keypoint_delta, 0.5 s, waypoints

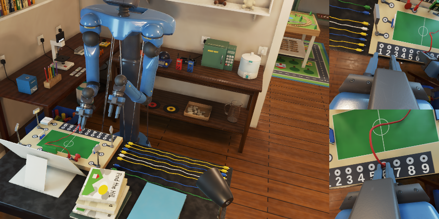R -439 1241 1629, -15 85 -50, -96 0 28, 12. L -232 1133 1623, -15 84 -52, -96 0 27, 35. Base. Camera 1306, 4 55 84, 100 -8 0

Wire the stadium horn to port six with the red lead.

R500518500489500503512500496 B500500500
